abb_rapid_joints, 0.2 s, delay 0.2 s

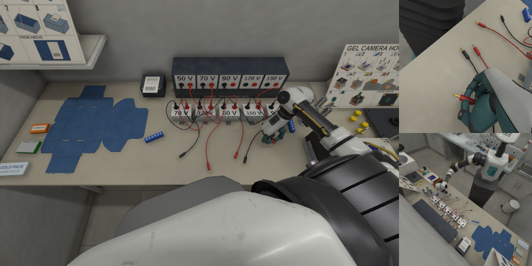R joints -8 54 97 76 -94 -68, 253 -449 48, -33 -24 -91, 14 94 -30, 0, tips 18 37 105, 18 57 108, 7 45 63, -10 43 56, -22 41 51. Torso joints 428. Base. Head -20 60. Camera 54 -29 713, 46 -17 -87, -34 -94 0
MoveAbsJ [-8.5,53.7,96.6,76.0,-93.6,-68.5], vmax, fine, tool0;
g_MoveTo 0.0;
Set_thumb [18.1,37.5,105.1];
Set_index [18.5,56.9,108.0];
Set_middle [6.7,44.5,62.8];
Set_ring [-10.1,43.0,55.6];
Set_little [-21.8,41.5,51.0];
Set_torso [427.7];
Set_base [0.0,0.0,0.0];
Set_head [-20.1,60.2];

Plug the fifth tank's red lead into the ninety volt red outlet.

MoveAbsJ [-15.1,52.1,125.3,50.8,-93.4,-32.1], vmax, fine, tool0;
g_MoveTo 0.4;
Set_thumb [22.5,64.0,84.0];
Set_index [26.1,28.3,83.0];
Set_middle [6.8,44.6,62.7];
Set_ring [-10.2,43.4,55.4];
Set_little [-21.4,41.5,51.0];
